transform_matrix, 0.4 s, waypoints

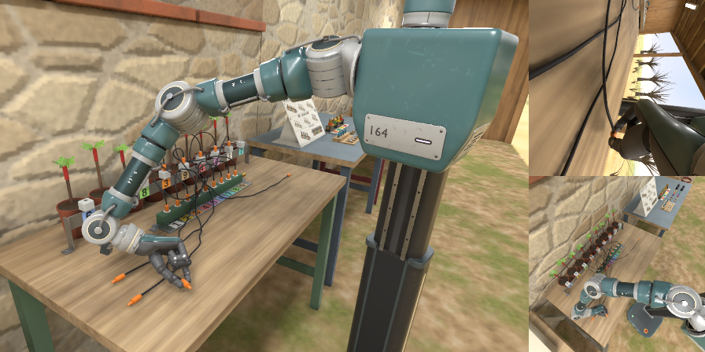R 325 -338 34, -8 74 -66, -100 -8 3, 0, tips 14 37 124, 16 59 126, 6 44 67, -10 40 59, -21 40 53. Base. Camera 654 212 558, -68 -63 -37, -70 72 6
matrix: 0.028 -0.996 -0.080 0.325 -0.665 -0.079 0.743 -0.338 -0.747 0.032 -0.664 0.034; gripper: 0.000; thumb: 0.014 0.037 0.124; index: 0.016 0.059 0.126; middle: 0.006 0.044 0.067; ring: -0.010 0.040 0.059; little: -0.021 0.040 0.053
base: 0.000 0.000 0.000

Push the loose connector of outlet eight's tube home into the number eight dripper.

matrix: 0.140 -0.985 -0.104 0.303 -0.874 -0.172 0.454 -0.401 -0.465 0.027 -0.885 0.100; thumb: 0.015 0.045 0.122; index: 0.017 0.048 0.124; middle: 0.006 0.045 0.063; ring: -0.010 0.041 0.057; little: -0.021 0.041 0.051
base: 0.000 0.000 -0.001
